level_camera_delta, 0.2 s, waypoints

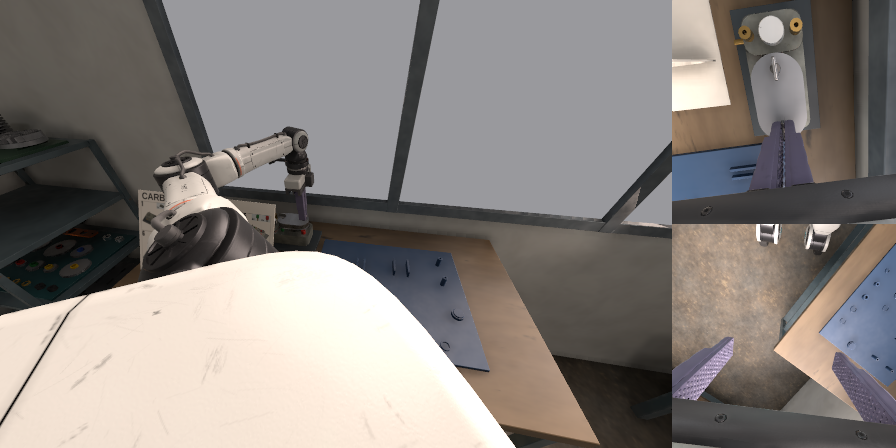R 347 165 46, 0 100 0, -34 0 94, 128. L -114 459 636, 0 100 0, 16 0 99, 4. Base. Head 70 38. Camera 588, 0 61 79, 100 0 0

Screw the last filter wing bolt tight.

R500500500 L500480500500501500510 E500500
